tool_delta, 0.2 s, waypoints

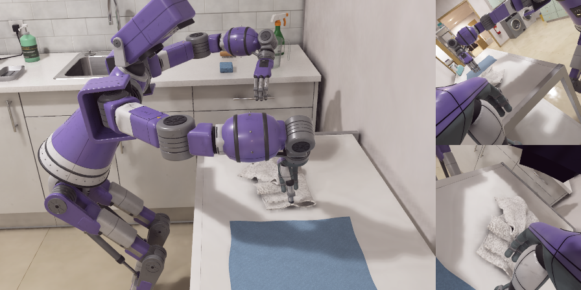R 167 646 993, 8 99 -13, -6 14 99, 49, tips 15 15 125, 21 79 125, 4 79 125, -12 79 122. L 143 595 1611, -1 99 -10, 22 10 97, 51, tips 15 -14 124, 21 -80 125, 4 -80 125, -12 -81 121. Camera 712, -1 45 89, 100 3 0

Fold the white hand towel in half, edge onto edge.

R501506488499504524502t500499500i500501500m500501500r500502500 L499474503496503522500t500500500i500500500m500500500r500500500
